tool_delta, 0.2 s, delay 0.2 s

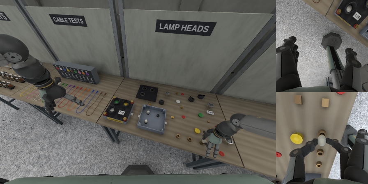R 498 744 206, -1 100 -1, -11 -1 -99, 17, tips 0 -19 145, 23 93 137, 0 16 147, -23 93 137. L -384 411 286, 0 100 -1, 98 0 18, 126, tips 0 76 145, 23 -74 147, 0 -74 147, -23 -74 147. Base. Camera 802, 0 73 69, 100 0 0

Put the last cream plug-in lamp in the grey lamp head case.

R453472476500501509485t500511496i500492505m500484493r500493505 L500500500500500500500 B500500500
